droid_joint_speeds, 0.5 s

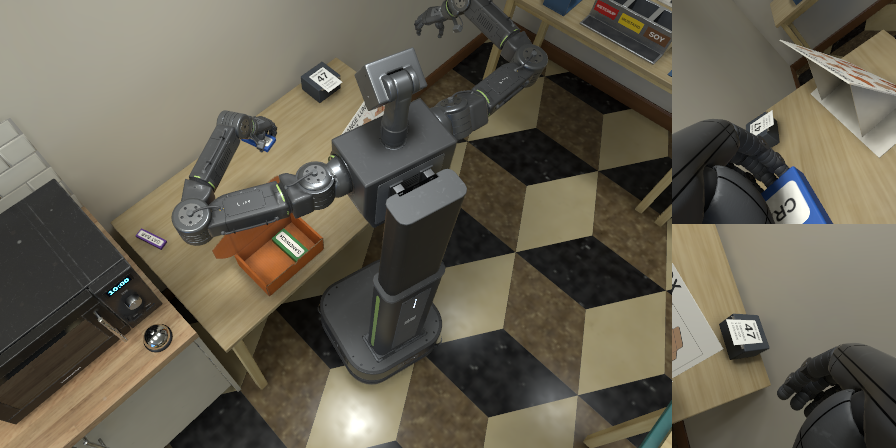R joints 62 83 -55 91 103 -62 -46, 507 -457 1157, 14 -14 -98, 71 71 0, 56, tips 13 5 105, 18 74 106, 3 74 105, -10 74 102, -23 76 91. L joints 89 85 -84 134 101 -57 -12, 376 221 1157, 0 -1 -100, -50 87 0, 46, tips 13 -9 104, 17 -68 105, 4 -68 105, -10 -67 102, -23 -74 92. Torso joints 852. Base. Camera -602 510 2437, 43 -22 -87, -50 -87 -2

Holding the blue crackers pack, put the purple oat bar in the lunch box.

[0.00, 0.00, 0.00, 0.00, 0.00, 0.00, 0.00, 0.30, 0.000, 0.000, 0.000, 0.000, 0.000, 0.000, 0.000, 0.000, 0.000, 0.000, 0.000, 0.000, 0.000, 0.000, 0.000, 0.00, 0.00, 0.00, 0.00, 0.00, 0.00, 0.00, 0.61, 0.000, 0.000, 0.000, 0.000, 0.000, 0.000, 0.000, 0.000, 0.000, 0.000, 0.000, 0.000, 0.000, 0.000, 0.000, 0.000, -0.057, 0.039, 0.425]
